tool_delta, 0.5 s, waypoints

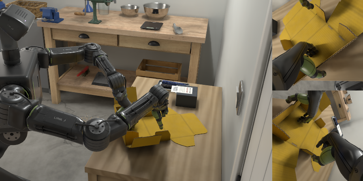R 123 770 1154, 28 96 -1, -16 6 98, 17, tips 15 25 124, 15 69 126, 6 44 74, -10 41 66, -22 39 59. L -40 840 1242, -33 93 -12, -93 -35 -11, 70, tips 15 -2 124, 20 -88 125, 3 -86 125, -13 -84 122, -26 -83 111. Base. Camera 871, 1 47 88, 100 -3 0

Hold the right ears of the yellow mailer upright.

R499500529500500500489t501510498i501489497m500500498r500500498l501500498 L499503512489500500501t500499500i501500501m500498501r500500500l499497499 B500500500
